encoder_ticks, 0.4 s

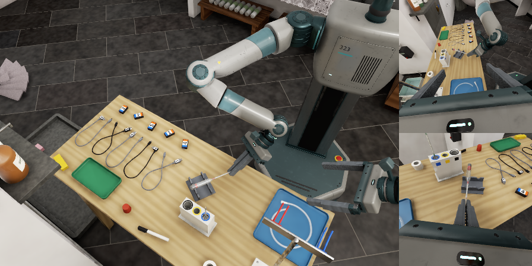R joints 82 43 -110 130 -147 104 137, 573 -300 74, 56 -43 -71, -68 -73 -9, 3. L joints 66 22 -40 91 98 -87 143, 632 -15 310, -9 -79 -61, -99 13 -1, 128. Torso joints 667. Camera 1141 -159 1133, -53 -26 -81, -41 91 -2
2976,2537,791,3523,377,3227,3605,3,2794,2298,1594,3089,3162,1063,3679,128,667

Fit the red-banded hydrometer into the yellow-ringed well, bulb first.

2989,2661,909,3544,364,3093,3749,0,2793,2298,1593,3089,3161,1064,3678,128,668
